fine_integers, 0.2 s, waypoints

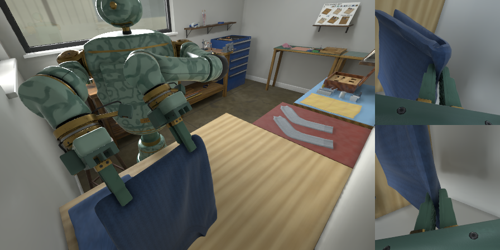R 691 -66 419, 53 32 -79, 67 41 62, 7. L 603 85 418, 53 32 -78, 67 41 62, 7. Base. Camera 902 5 692, -80 22 -56, 29 95 -5
69107,-6647,41942,13241,23496,8123,715,60350,8462,41819,13241,23503,8180,722,0,0,0

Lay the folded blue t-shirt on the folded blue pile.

69029,-6436,42016,13260,23473,8102,552,60263,8646,41872,13260,23472,8165,549,22,-2301,-751
